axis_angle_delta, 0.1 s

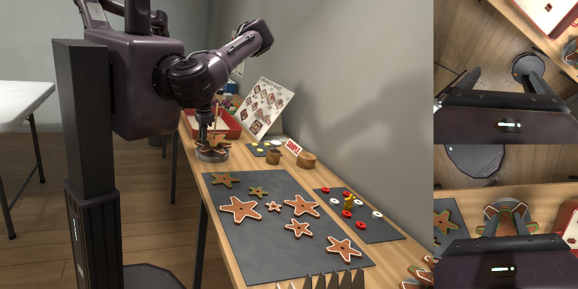R 389 63 86, 5 -2 -100, 45 89 0, 37. L 384 403 255, 0 0 -100, 5 -100 0, 110. Base. Camera -368 -758 555, 66 64 -40, 72 -68 10

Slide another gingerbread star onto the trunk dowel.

right position: 0.0 0.0 -1.1; rotation: -0.98 0.00 -0.20 0.1; gripper: 5.1
left position: 0.0 0.0 0.0
base: 0.0 0.0 0.0
